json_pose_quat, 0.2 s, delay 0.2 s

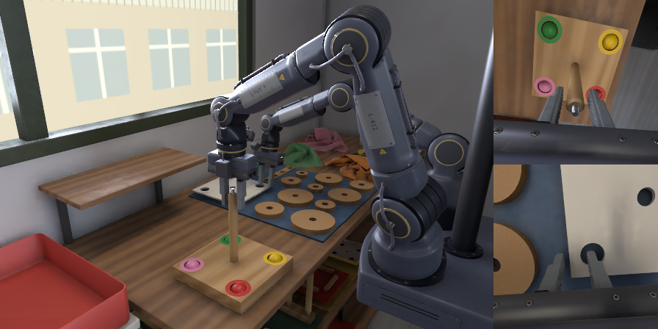R 654 -177 50, 0 17 -98, 100 0 0, 32. L 433 290 206, -1 0 -100, -100 -8 1, 34. Base. Camera -85 923 591, 57 -75 -34, -80 -60 0
{"right": {"position": [0.654, -0.177, 0.050], "rotation": [0.062, -0.703, -0.706, -0.061], "gripper": 0.032}, "left": {"position": [0.433, 0.290, 0.206], "rotation": [0.003, 0.734, -0.679, -0.001], "gripper": 0.034}, "base": [0.000, 0.000, 0.000]}

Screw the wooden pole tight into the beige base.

{"left": {"rotation": [0.002, 0.955, -0.297, -0.003]}}
